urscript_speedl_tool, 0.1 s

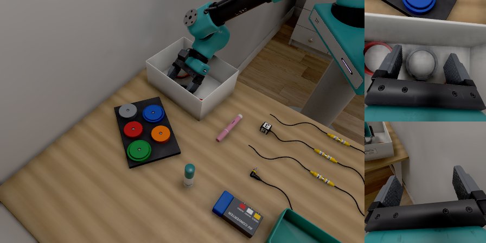R 210 404 972, -88 42 -22, -41 -42 81, 94. L 7 633 602, -53 71 -46, -65 1 76, 78. Camera 677, 2 81 58, 100 -3 0

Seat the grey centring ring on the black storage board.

speedl(in_tool([0.000, 0.000, 0.000, 0.00, 0.00, 0.00]), a=5) # right
rq_move(0) # right
speedl(in_tool([-0.016, 0.004, 0.015, 0.00, 0.00, 0.00]), a=5) # left
rq_move(42) # left
